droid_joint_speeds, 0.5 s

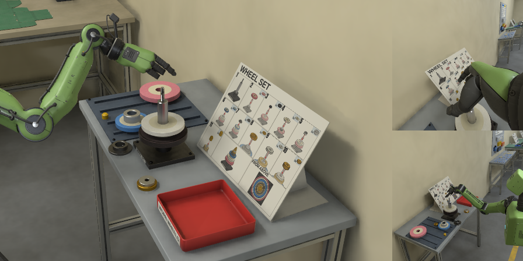R joints 40 40 100 -90 91, 629 -484 269, 75 -4 -66, 3 -100 9, 48, tips 15 4 125, 15 90 125, 7 43 74, -10 40 66. Torso joints 628. Base. Camera -338 -1612 930, 61 62 -50, 72 -69 2

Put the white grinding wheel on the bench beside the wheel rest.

[-0.09, 0.04, 0.00, 0.08, 0.10, 0.50, 0.000, 0.000, 0.000, 0.000, 0.000, 0.000, 0.000, 0.000, 0.000, 0.000, 0.000, 0.000, 0.000, 0.000, 0.000, 0.000]
